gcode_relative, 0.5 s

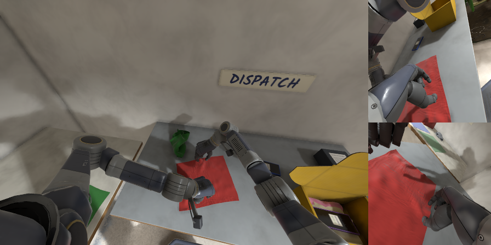R 540 -13 30, 0 0 -100, -31 95 0, 20, tips 15 22 124, 15 71 125, 7 44 74, -10 41 66, -21 39 59. L 328 -30 65, 0 1 -100, -56 83 0, 20, tips 15 -23 124, 15 -71 125, 7 -44 74, -10 -40 66, -21 -39 60. Base. Head 10 42. Camera 117 15 685, 73 13 -67, 17 -98 0

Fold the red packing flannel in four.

T1 G91 G1 X-6.1 Y2.4 Z0.2 A0.0 B0.1 C1.0 S20.4
T2 G91 G1 X14.7 Y-20.3 Z-18.8 A0.2 B0.1 C-10.2 S19.9
